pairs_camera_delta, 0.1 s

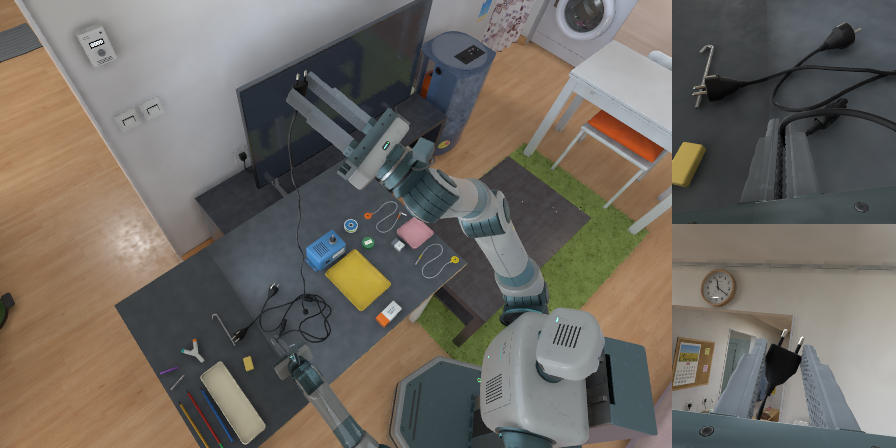R -49 -207 645, -78 -62 -8, 53 -71 46, 36. L -217 419 1496, -52 -24 82, 79 -51 35, 5. Camera 2287, 4 -52 -85

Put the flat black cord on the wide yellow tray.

R: position x=+0 y=+0 z=+0 rotation rx=-0.1 ry=-0.1 rz=+0.0 grip=-10 | L: position x=+0 y=+0 z=+0 grip=+35
